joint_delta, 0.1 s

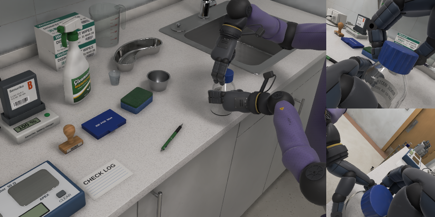R joints 35 58 -14 116 87 -86 -18, 420 -303 126, -2 1 -100, 56 83 0, 30, tips 4 20 103, 26 66 106, 7 65 106. L joints 57 -19 -89 76 -7 -59 143, 410 -306 58, 16 -86 -47, -98 -19 0, 59, tips 18 -6 107, 26 -80 107, 7 -80 107. Torso joints 422. Camera 668 676 735, -6 -80 -60, -100 4 5

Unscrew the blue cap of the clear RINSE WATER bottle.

R544478472447552447366486t516540482i500466484m500480494 L510526500515520547482486t498453487i500535491m501519498
